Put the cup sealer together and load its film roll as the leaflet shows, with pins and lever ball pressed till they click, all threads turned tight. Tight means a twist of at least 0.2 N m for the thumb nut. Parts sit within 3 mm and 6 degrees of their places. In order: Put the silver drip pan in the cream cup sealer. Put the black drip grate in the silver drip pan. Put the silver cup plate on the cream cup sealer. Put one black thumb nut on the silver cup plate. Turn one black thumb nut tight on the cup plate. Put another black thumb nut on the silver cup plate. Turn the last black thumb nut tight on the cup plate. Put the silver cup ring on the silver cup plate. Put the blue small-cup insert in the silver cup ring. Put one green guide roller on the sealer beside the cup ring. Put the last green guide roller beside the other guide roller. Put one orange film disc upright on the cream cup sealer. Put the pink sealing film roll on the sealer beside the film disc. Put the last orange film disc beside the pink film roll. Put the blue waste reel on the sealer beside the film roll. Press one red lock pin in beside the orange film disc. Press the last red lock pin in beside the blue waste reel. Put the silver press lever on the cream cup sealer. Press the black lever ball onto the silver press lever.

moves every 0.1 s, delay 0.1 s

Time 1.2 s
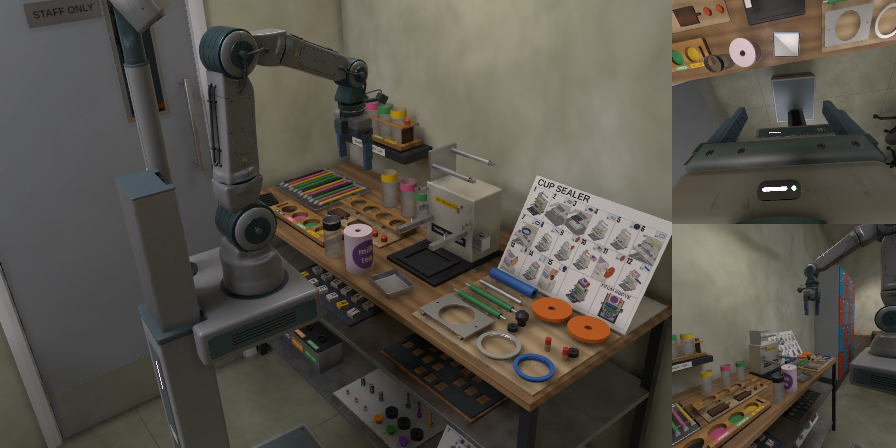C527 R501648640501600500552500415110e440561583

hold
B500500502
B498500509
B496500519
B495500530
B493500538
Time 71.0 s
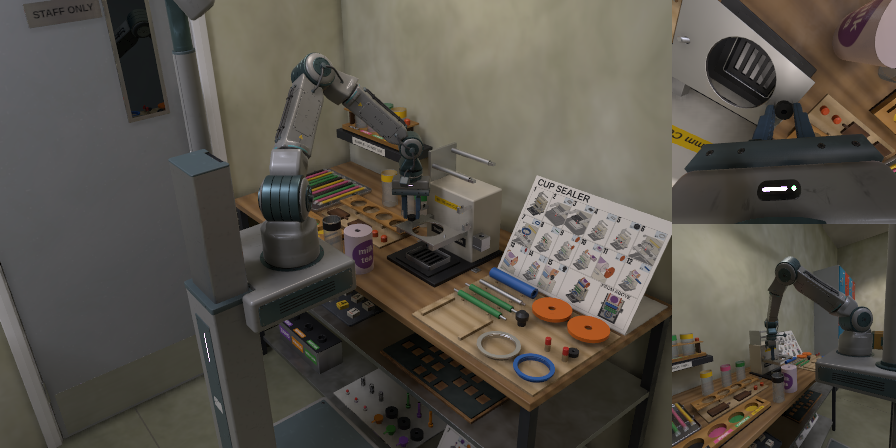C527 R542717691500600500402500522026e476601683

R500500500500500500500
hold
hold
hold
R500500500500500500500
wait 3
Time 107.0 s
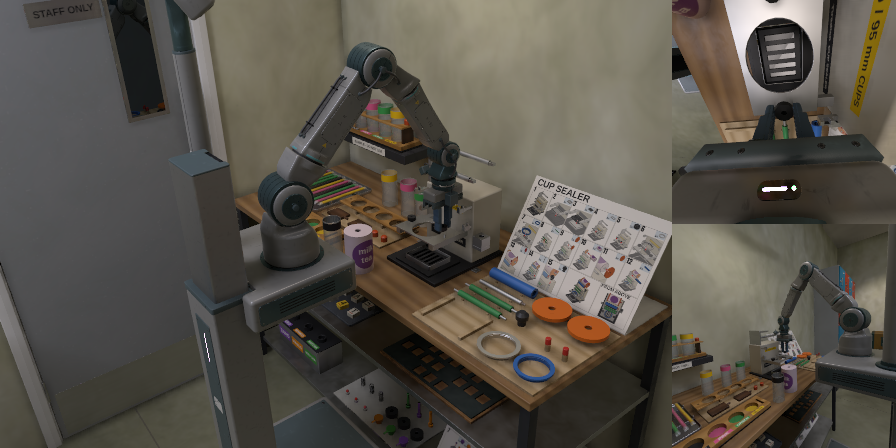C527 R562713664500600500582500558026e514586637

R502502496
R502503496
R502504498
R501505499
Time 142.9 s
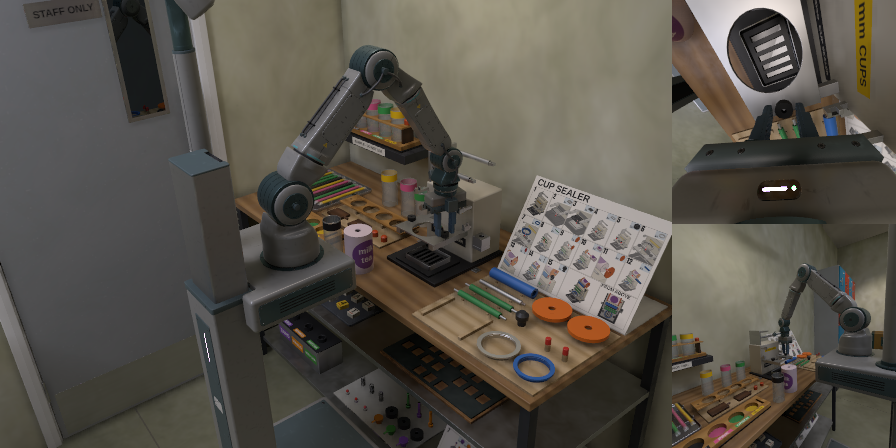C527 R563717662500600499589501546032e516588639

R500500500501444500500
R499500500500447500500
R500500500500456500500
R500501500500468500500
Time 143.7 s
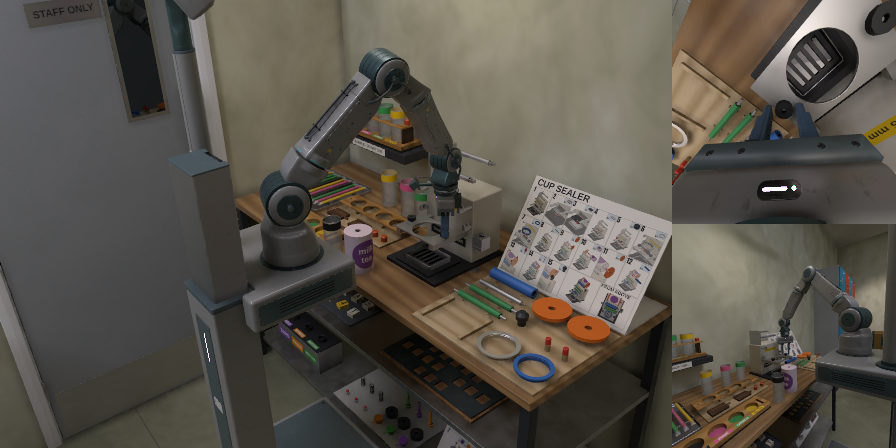C527 R563717662500600500510500600032e521589628

hold
hold
hold
R500500500500504500500
R500500500499515500500
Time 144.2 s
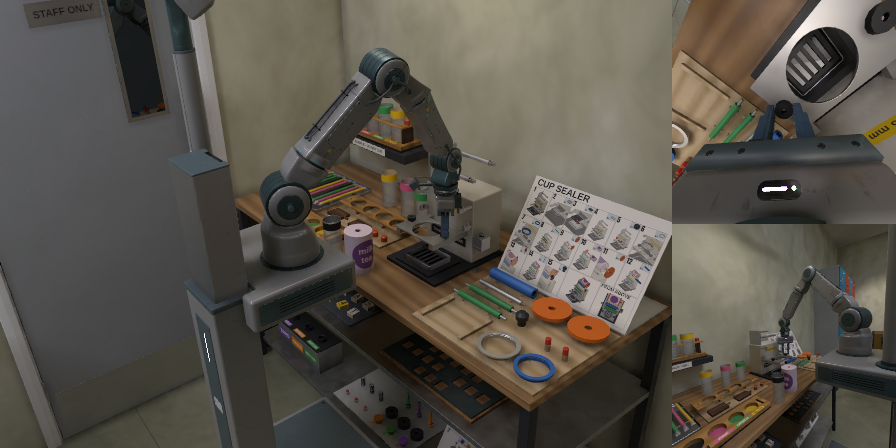C527 R563717662500600500510500599026e521589628

R500500500499528500500
R500500500499542500500e492498517
R500500500500552500500
R500500500499556500500
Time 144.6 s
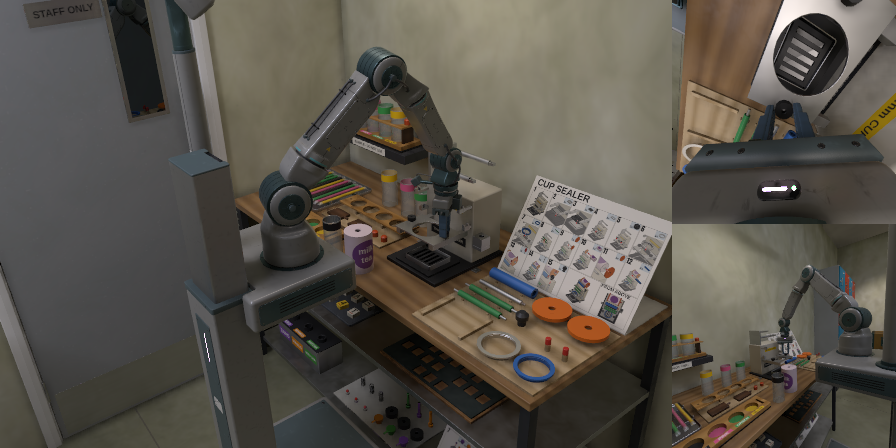C527 R563717662500600500546500589026e520588632

R500500500499557500500
R500499500499556500500
R500499500499556499500e489501521
R500499500499556499500
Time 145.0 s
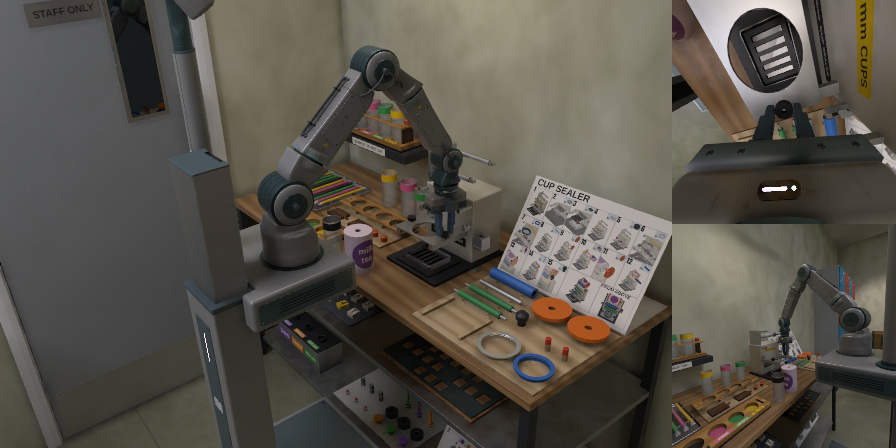C527 R563717662499600500596501528026e516588640

R500499500500557499500
R500499500500556500500
R500499500500553500500
R500499500499544500500
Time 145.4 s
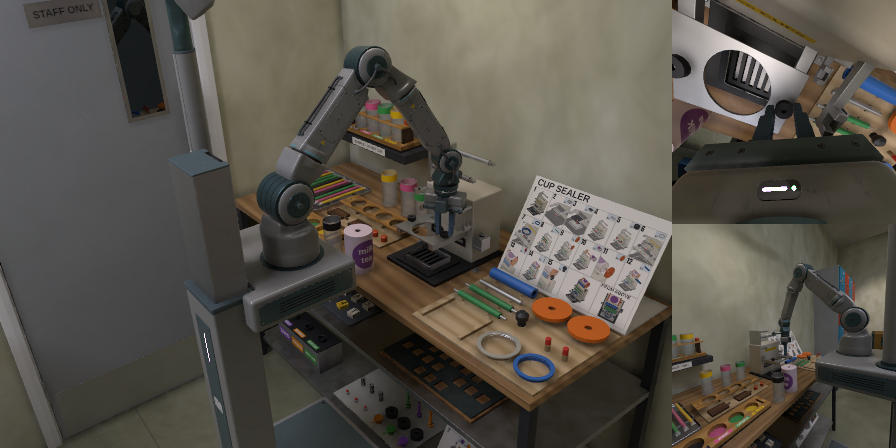C527 R563717662499600500586501449026e512589647

R500499500499532499500e492503515
R500499500500517499500
hold
hold
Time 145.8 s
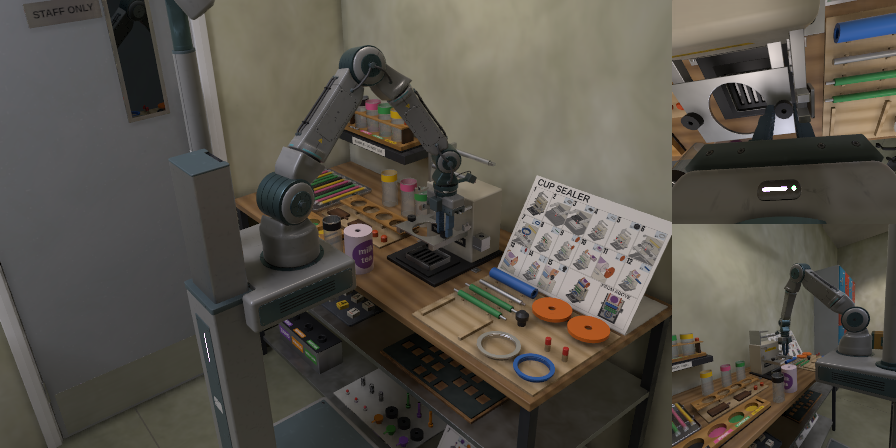C527 R563717662500600500552500415026e509590653

hold
hold
R500498500
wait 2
R500498500500500500490
hold
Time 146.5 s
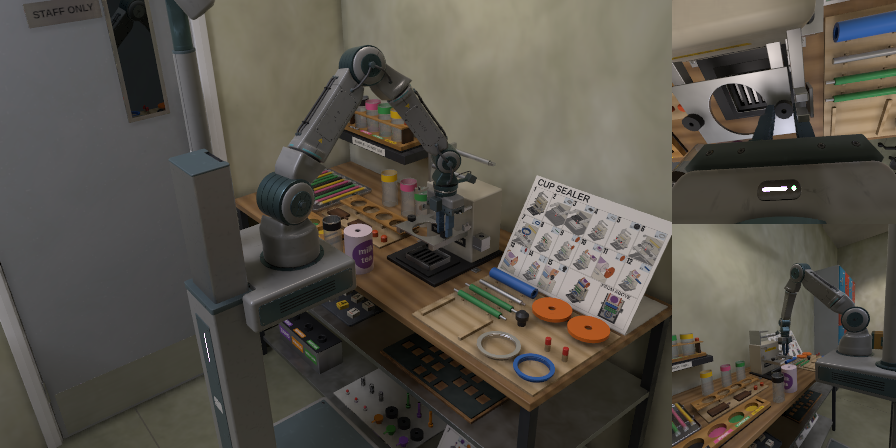C527 R563717662500600500552500415026e509590653

hold
hold
R500498500500501500500
R500498500500503500500
R500498500500506500500
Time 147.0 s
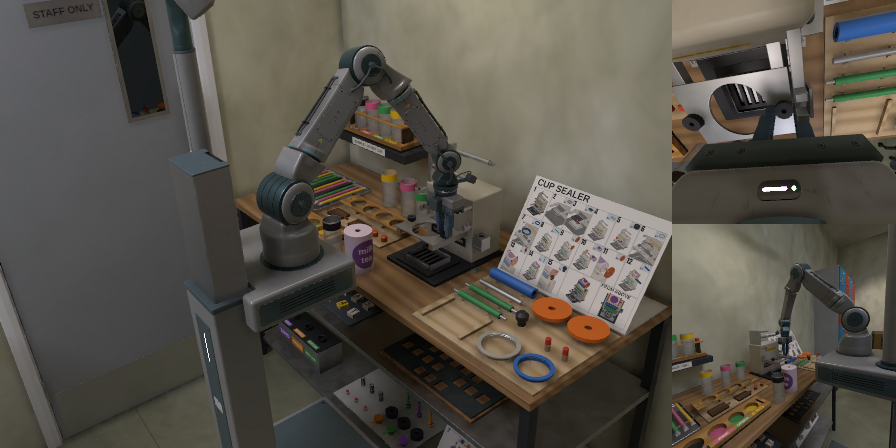C527 R563717662499600500552501414025e509590653

R500498500500509500500
R500498500500511500500
R500498500500511500500
R500498500500512500500
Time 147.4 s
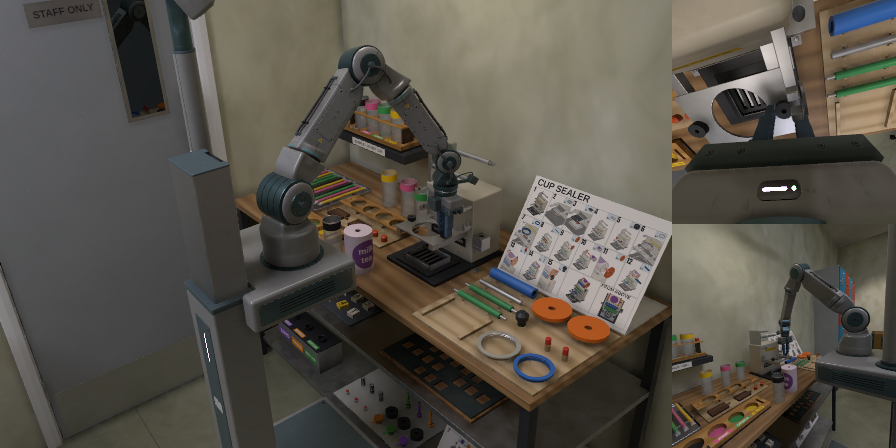C527 R563717662499600500541501409025e509590654

R500498500500512500500
R500498500500512500500
R500498500500511500500
R500498500500512500500
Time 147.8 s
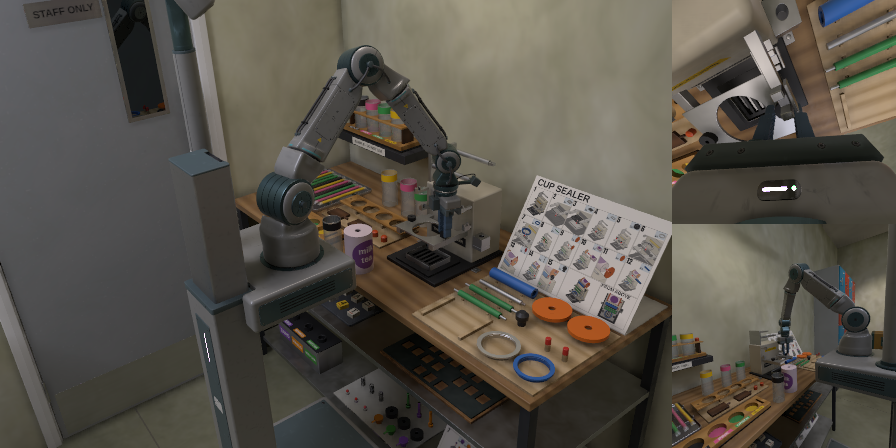C527 R563717662499600500525501403025e508591655

R500498500499512500500
R500498500499512500500
R500498500500511500500
R500498500500512500500
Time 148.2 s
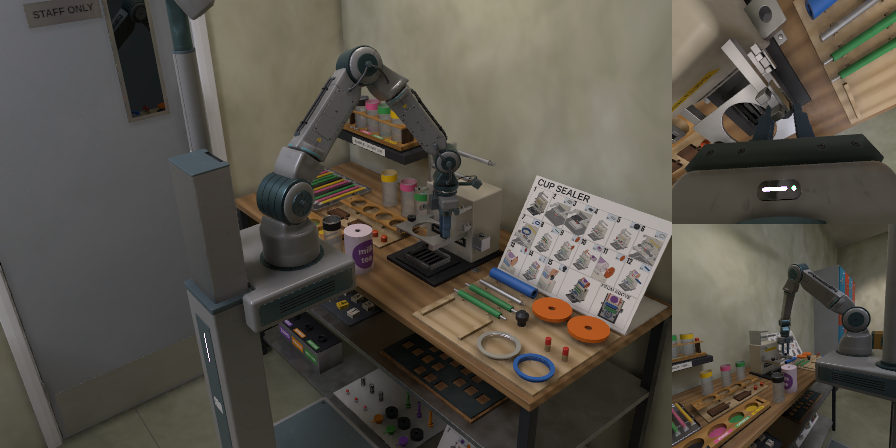C527 R563717662499600500509500400025e507591657

R500498500500512500500
R500498500500512499500
R500498500500511499500
R500498500500511500500
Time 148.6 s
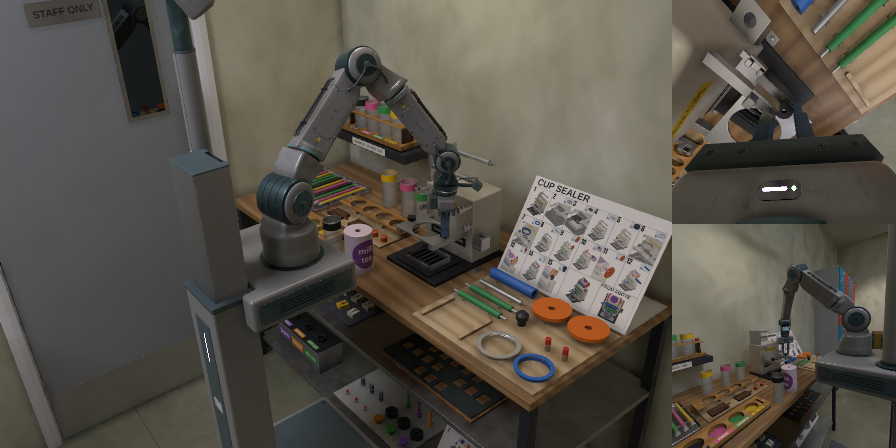C527 R563717662499600501491501400025e506592658

R500498500500512500500
R500498500500512500500
R500497500499512500500
R500497500499512500500
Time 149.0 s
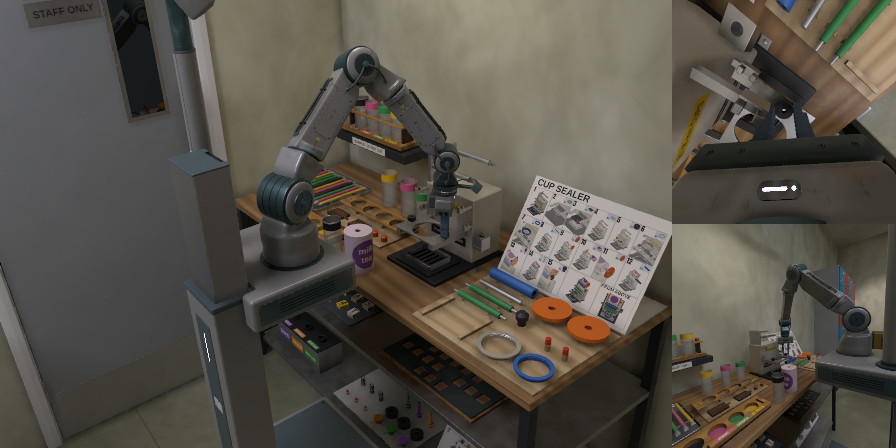C527 R563717662499600501475500403025e506592660

R500497500500512500500e495503508
R500498500500511500500
R500498501500508500500
R500498501500506500500
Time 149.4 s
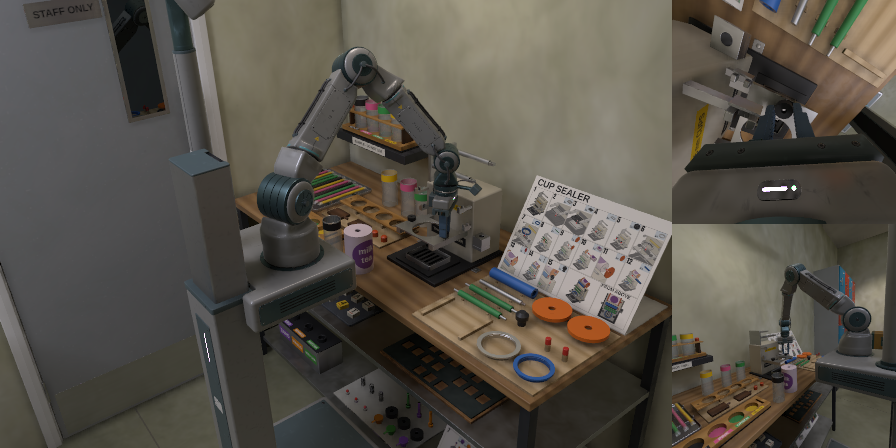C527 R563717662499600500460500408025e504594663

R501497500500505500500
R501497500500505500500
R501497500500505499500
R500500500500500500500
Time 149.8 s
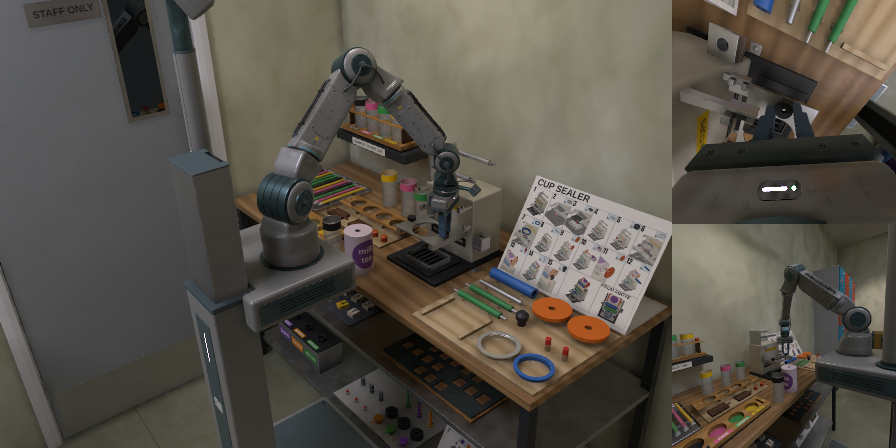C527 R563717662499600500454500411025e504594663

hold
hold
hold
hold
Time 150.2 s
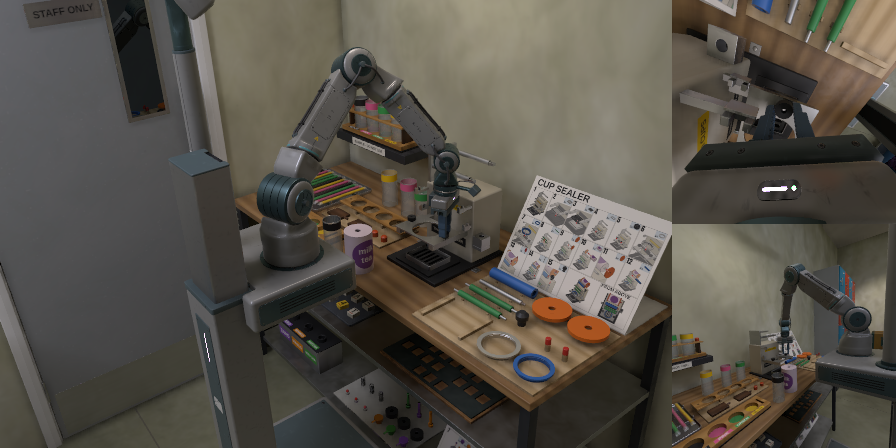C527 R563717662499600500453500412025e504594663

R500500500500500500500
R500500500500503500500
R500500500500507500500
hold
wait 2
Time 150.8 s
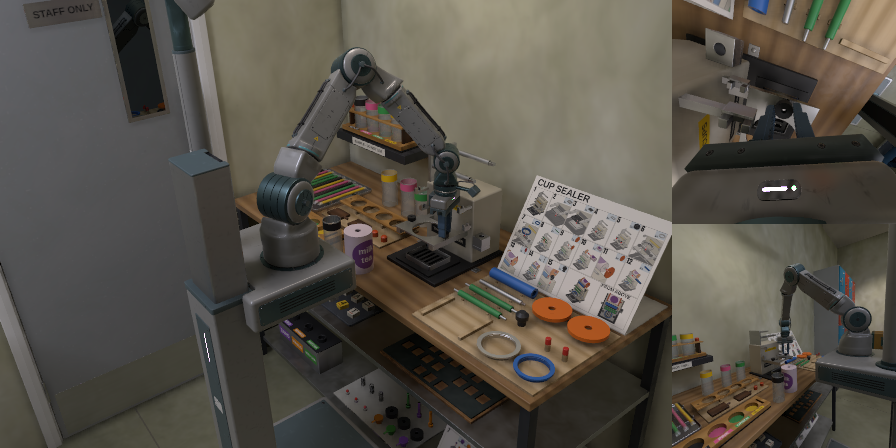C527 R563717662499600501449500414025e504594664

hold
R500500500500504500500
R500500500500506500500
R500500500500507500500
R500500500500507500500
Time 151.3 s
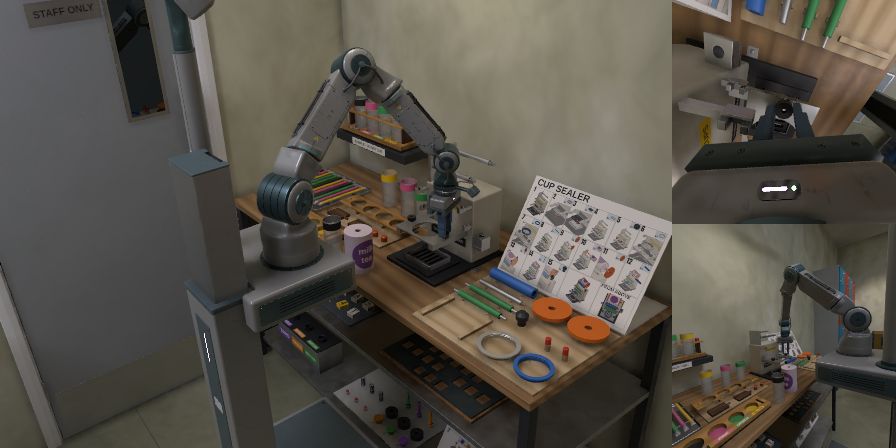C527 R563717662499600501445500417025e504595664

R500500500500505500500
hold
hold
hold
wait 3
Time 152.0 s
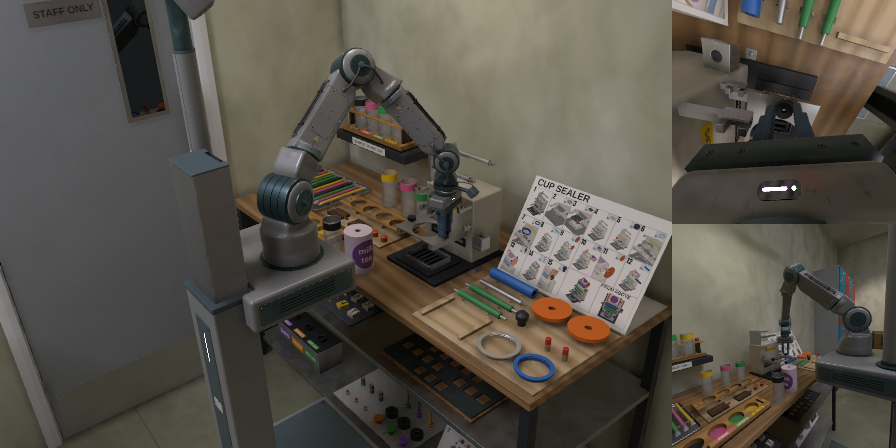C527 R563717662499600501441500419025e503595664

R500501500500505500500
R500501500500509500500
R500501500500512500500
R500500500500512500500
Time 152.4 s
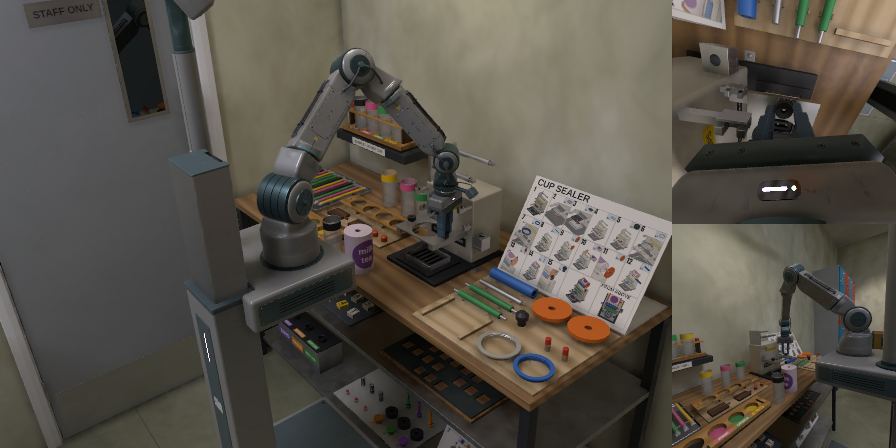C527 R563717662499600501435500424026e503595665

hold
hold
hold
R500500500500504500500
R500500500500507500500
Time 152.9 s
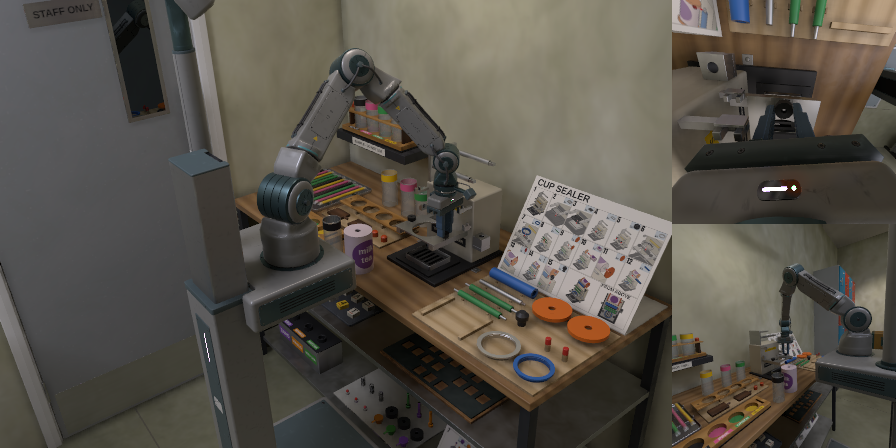C527 R563717662499600501429500429026e503595666

R500500500500508500500
R500500500499507500500
hold
R500500500500502500500
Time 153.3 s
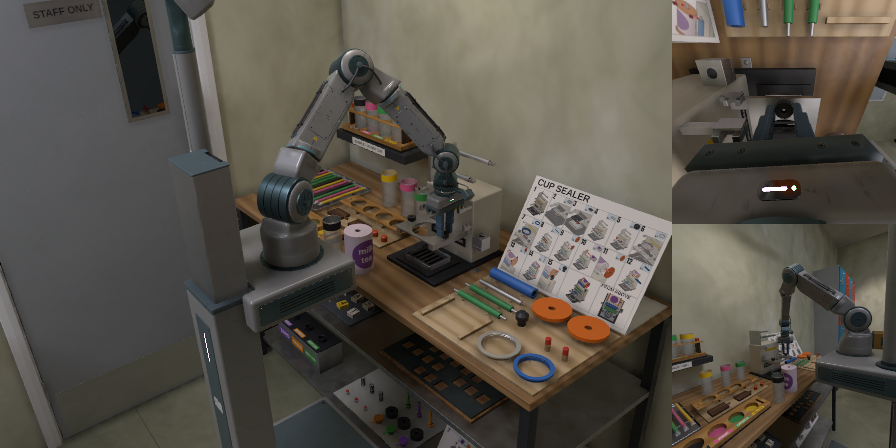C527 R563717662499600501423500436025e502596667

hold
hold
R500500500500505500500
R500500500500509500500
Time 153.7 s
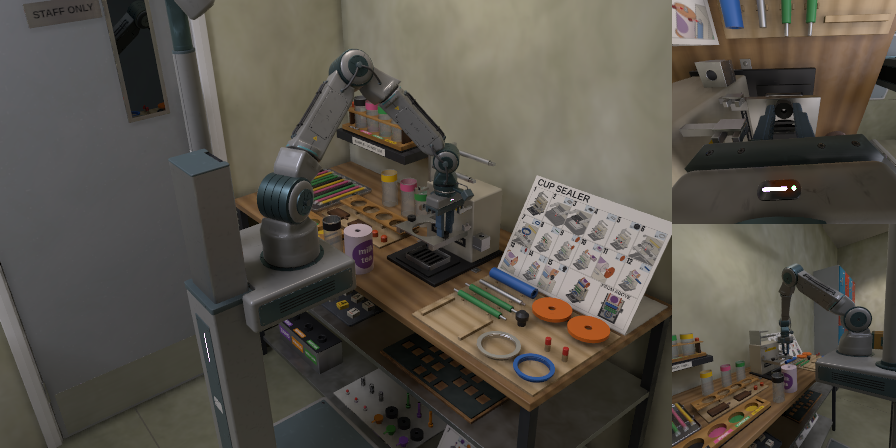C527 R563717662499600500423500437025e502596667

R500500500500511500500
R500500500500511500500
R500500500500508500500
hold
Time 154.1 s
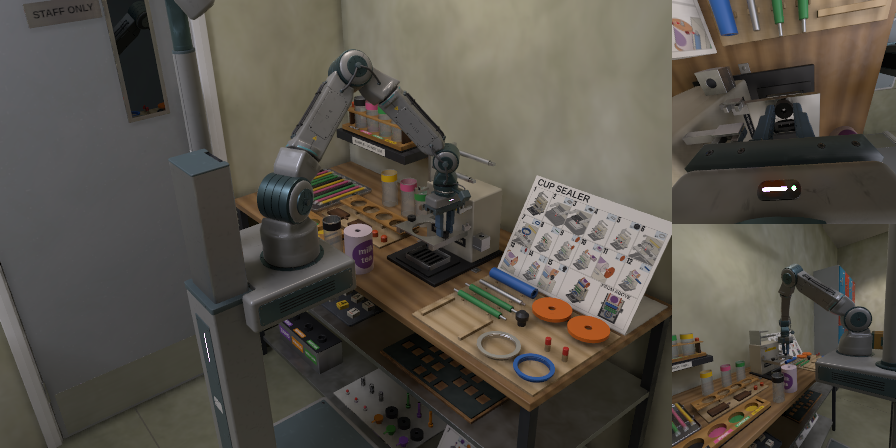C527 R563717662499600501415499447025e502597668

hold
R500500499500501500510
R500500499500501500508
hold
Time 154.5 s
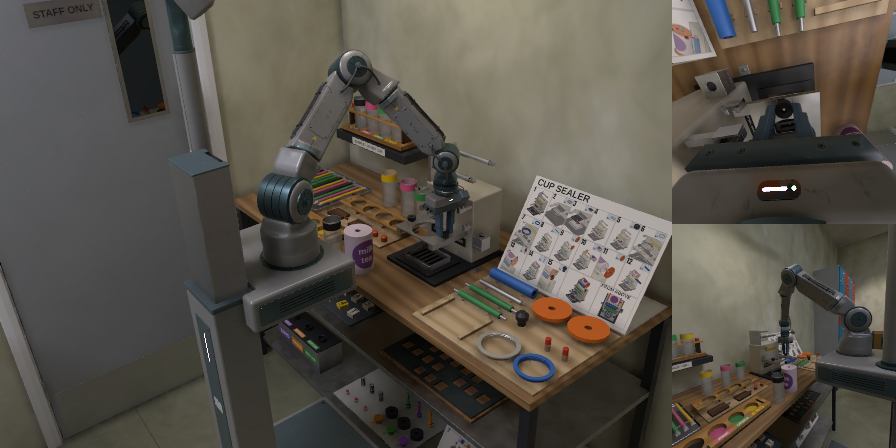C527 R563717662499600501414499449025e501597668

hold
hold
hold
R500494500
R500489500
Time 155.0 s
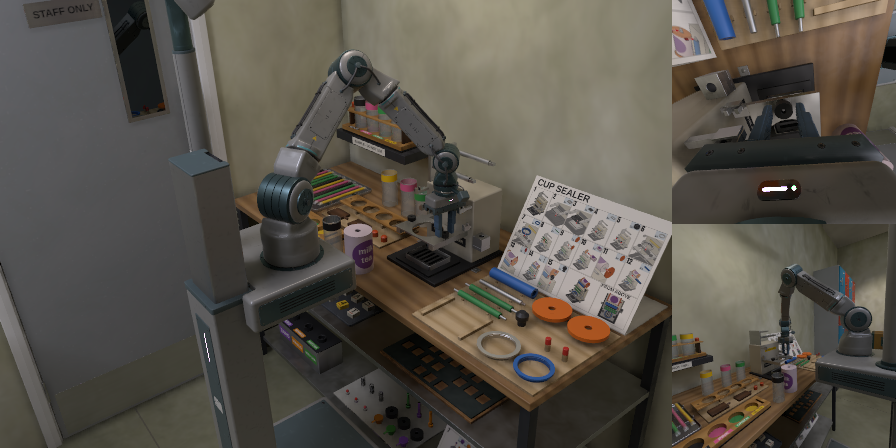C527 R563717662499600501413499450033e502597668

R501488496500499500500
R502492489500497500500
R505497477500494500500
R506501467500491500500e513497486
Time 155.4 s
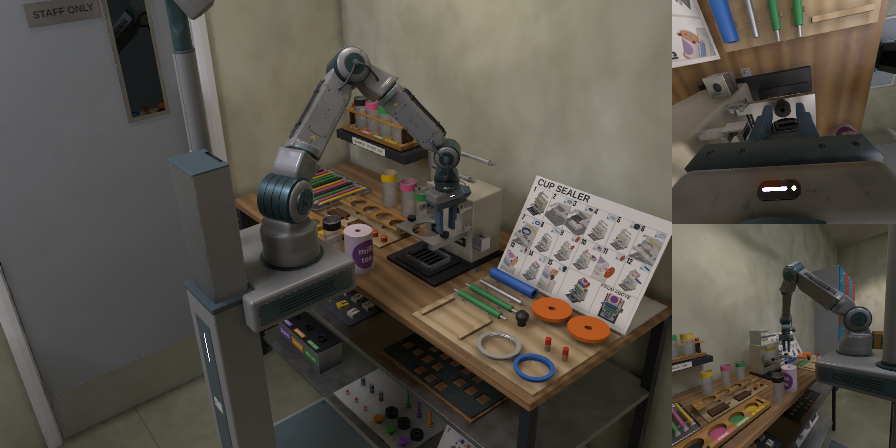C527 R564713659499600501415500448033e500594666

R508505456500489500500
R510508449500487500540
R511511444500485500540
R511515442500483500540
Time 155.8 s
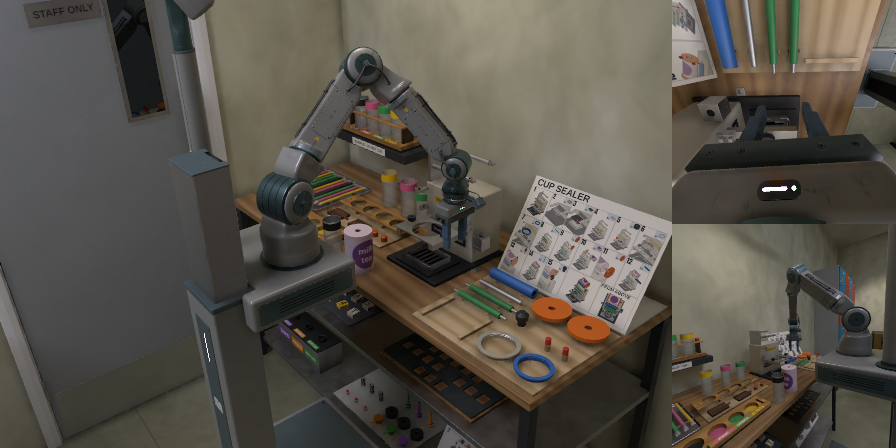C527 R568715640499600501425500434066e508593658

R511517443500483500537
R512518443500483500500
R512519443500483500500
R511520444500483500500e529515463
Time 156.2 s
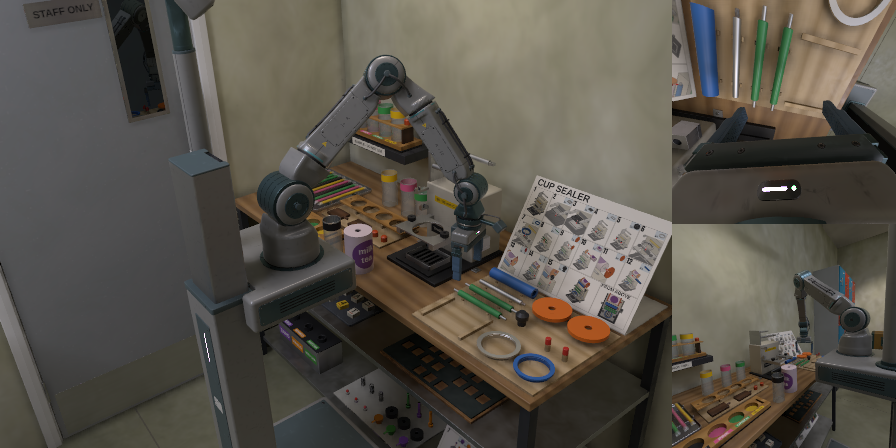C527 R573722617499600501443500418110e522595643

R512520444500483500500
R512520444499483500500
R512520444500483499500
R511520445500484499500
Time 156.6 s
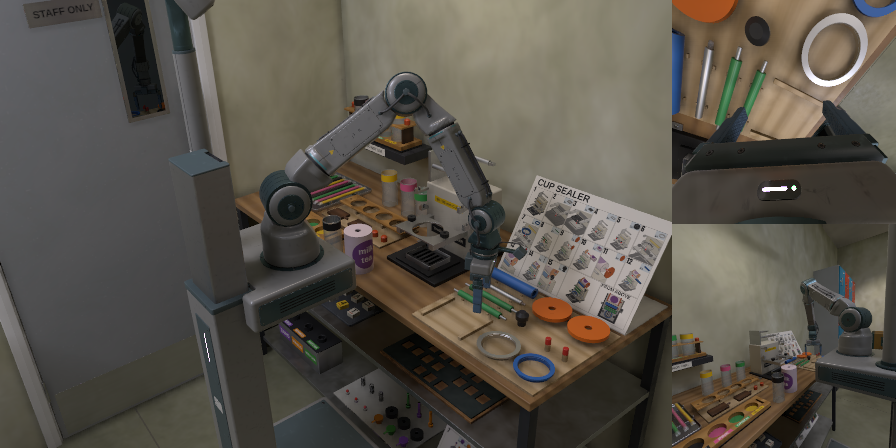C527 R578731593499600500465499406110e534602626

R510518449500486500500
R509516457500487500500
R507511470500491499500
R504507480500495499500
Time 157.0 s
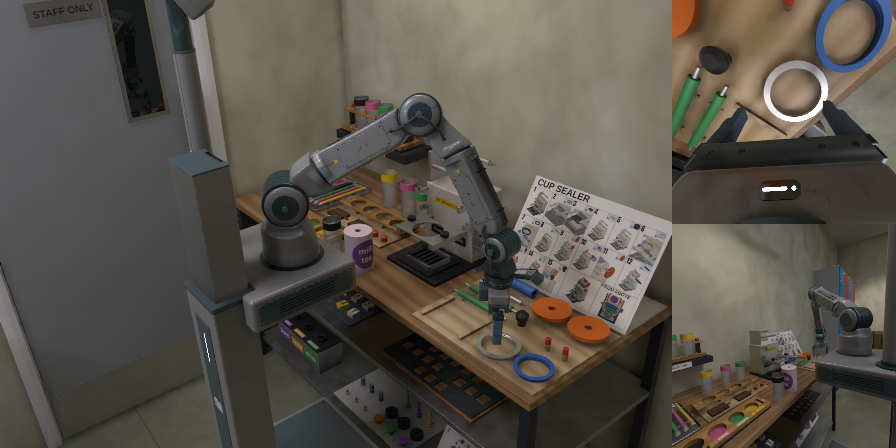C527 R583738573499600500485500401110e541610609

R502503491
R501501497499499500500
hold
R500500500500500500500
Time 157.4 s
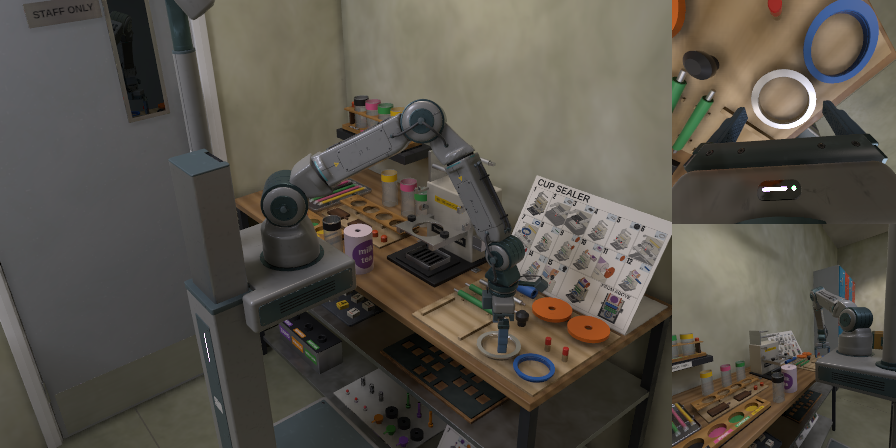C527 R584740569500600500488500401110e542612604

R500500500
R500501500
R500506501
R499513500
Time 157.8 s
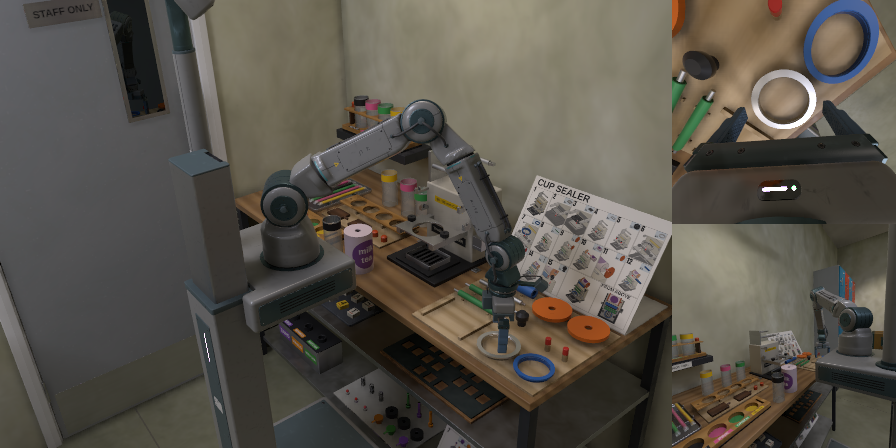C527 R584740570500600500488500401110e542612604

R500517499
R500516500
R500510501
hold
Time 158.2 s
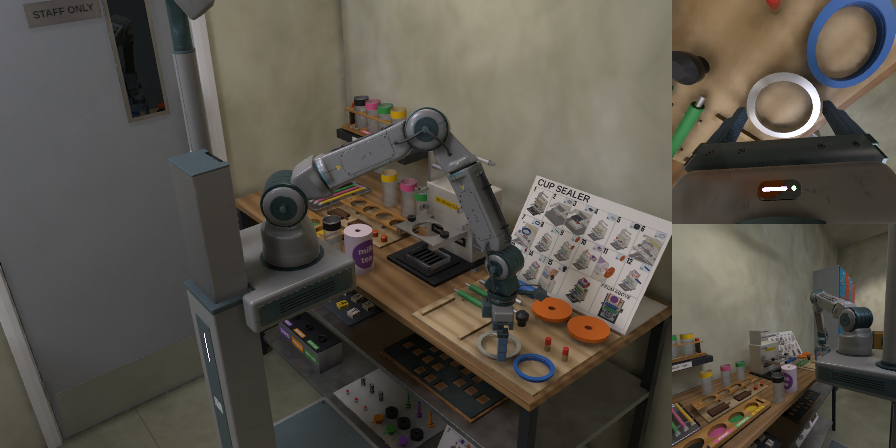C527 R584746570500600500488500401110e544617603

hold
R500500500500500500489
hold
hold
hold
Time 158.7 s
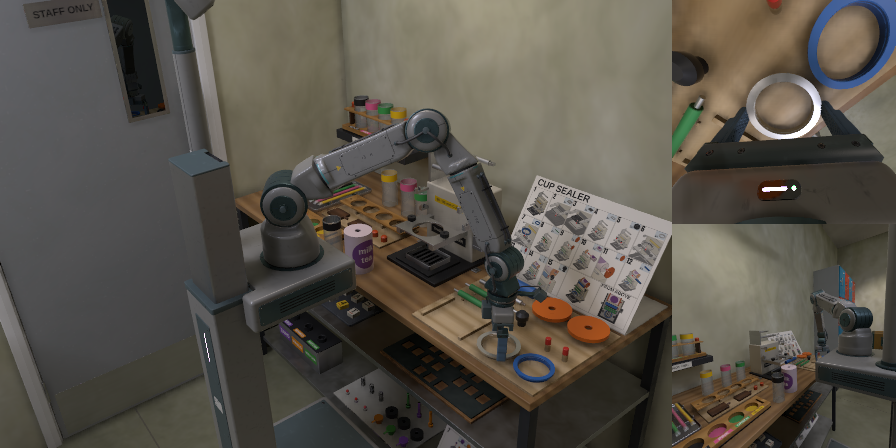C527 R584747570500600500488500401102e544617603

hold
R500500500500500500496
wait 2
R500493500
R499487501
R497484508
R495485517
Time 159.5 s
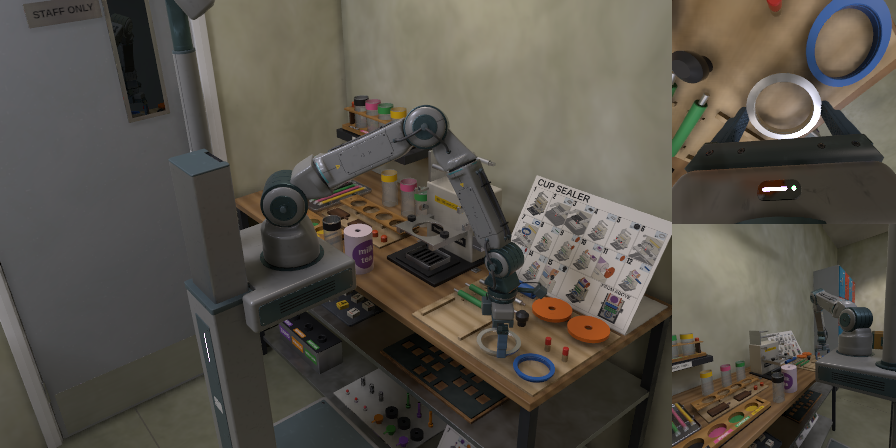C527 R584743570500600500488500401102e543615603

R491483530e491482525
R488479541
R486475550
R484474554
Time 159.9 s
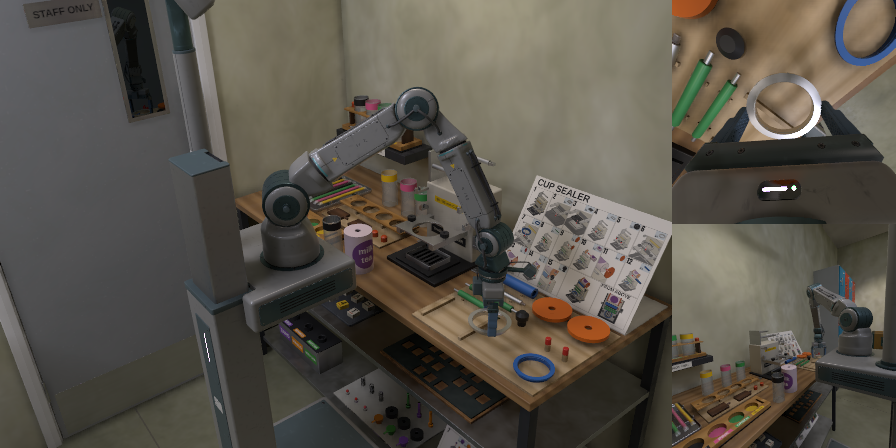C527 R579736584500600500488500401102e539607612

R483474556
R483474556
R484473556
R484474556
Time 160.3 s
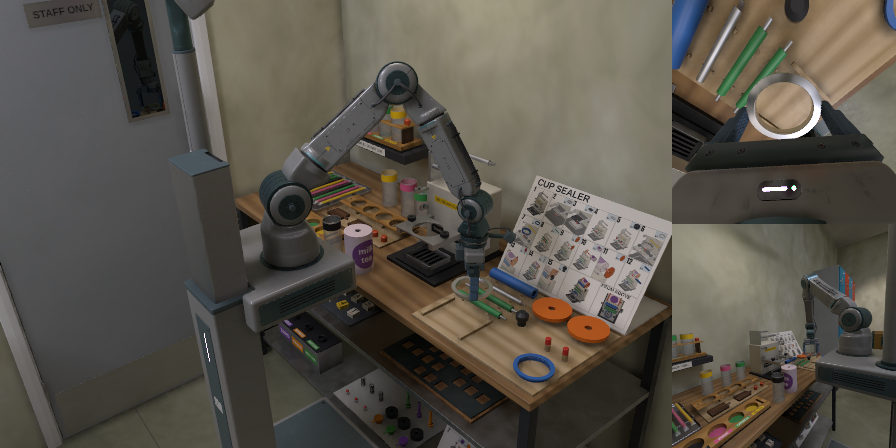C527 R572725607500600500488500401102e528596628

R484475557
R484475557
R484477557e464487532
R484479558
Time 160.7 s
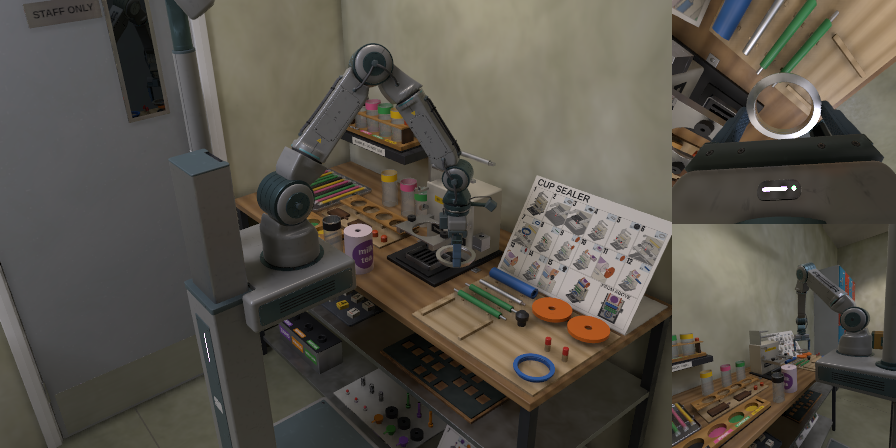C527 R565714630500600500488500401102e514587641

R485484560
R485489561
R486495561
R487501560
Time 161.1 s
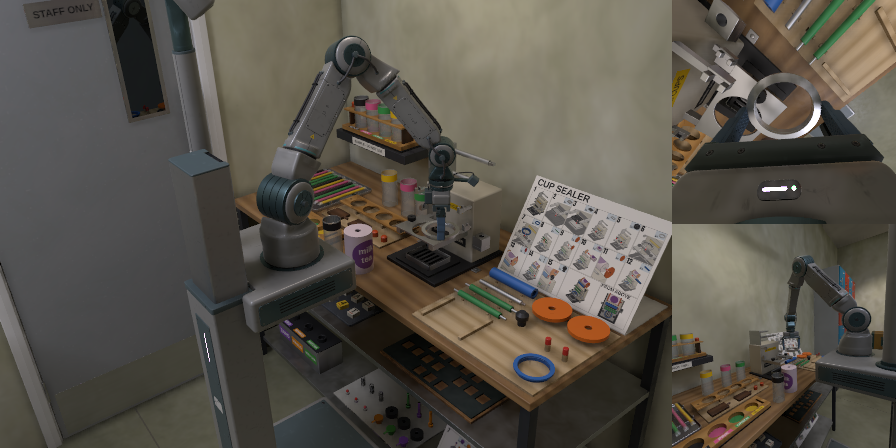C527 R558708655500600500488500401102e501584653

R488508552
R491513541
R495515525
R498515511
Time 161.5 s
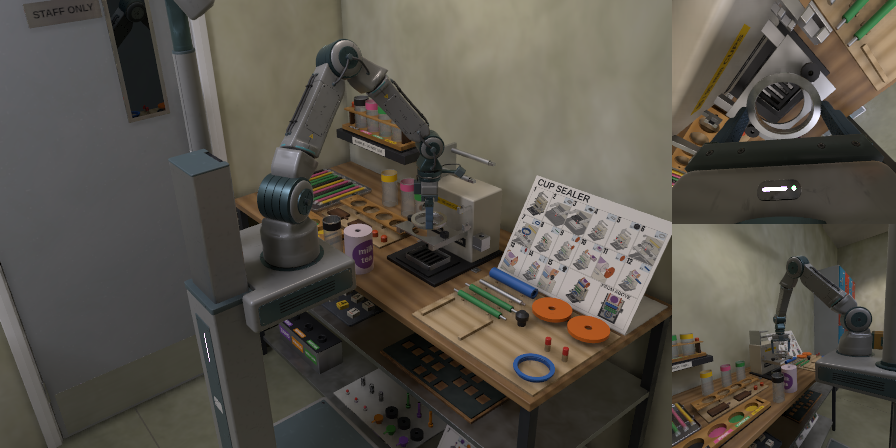C527 R553712675499600500488500401102e495588663

R500510502
R500504500
hold
hold
hold
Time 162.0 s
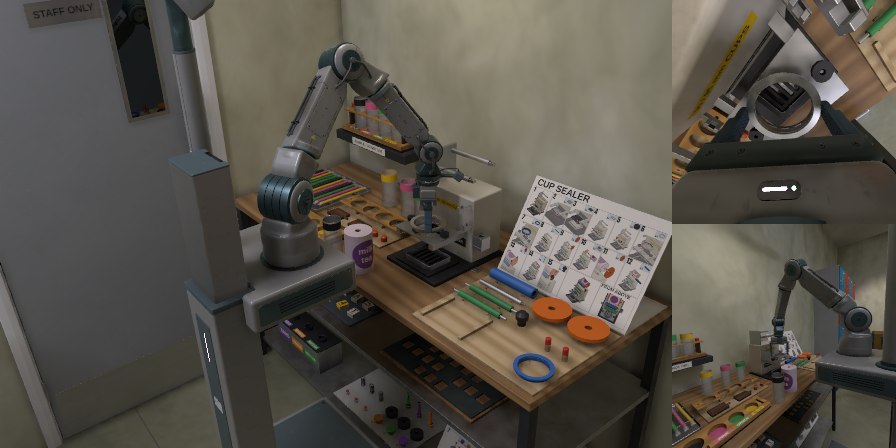C527 R553715677500600500488500401102e496591665

R500501499
R499503500
R499505500
R500506500
R500506500
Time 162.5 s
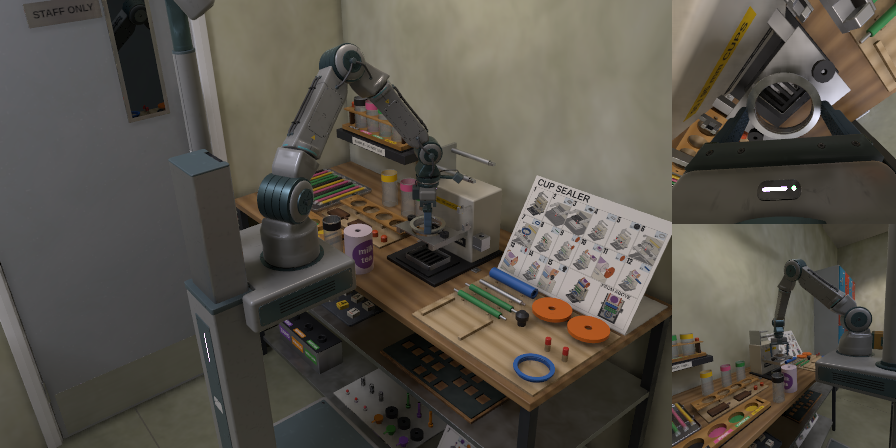C527 R553717677500600500488500401102e497591665

R500505500
R500505500
R500505500
R500504500
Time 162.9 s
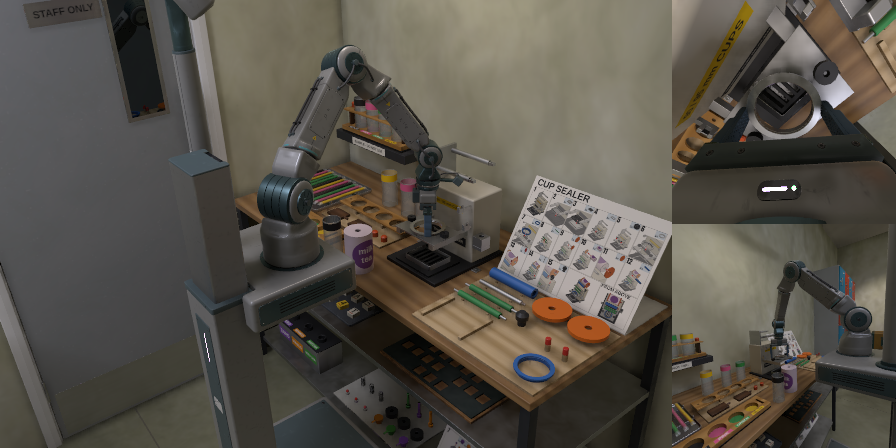C527 R553719677499600500488500401102e498593666

R500504500
hold
hold
hold
R500500500500500500500
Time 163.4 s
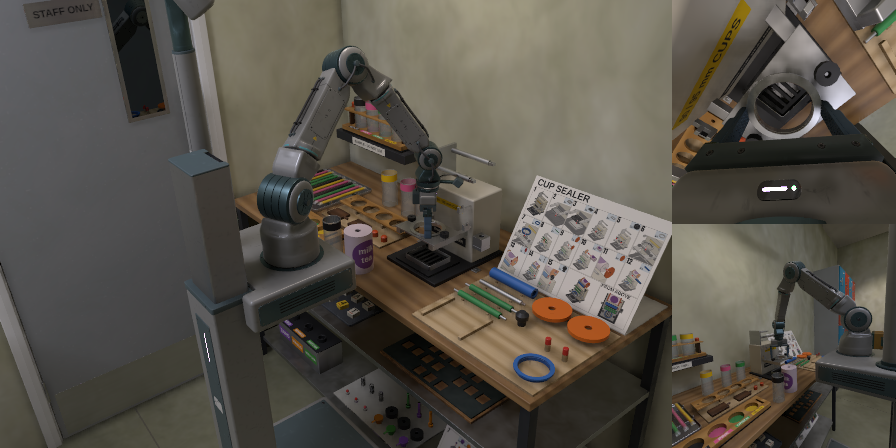C527 R553720677500600501488501401102e499593666

hold
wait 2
R500500500500500500510
hold
hold
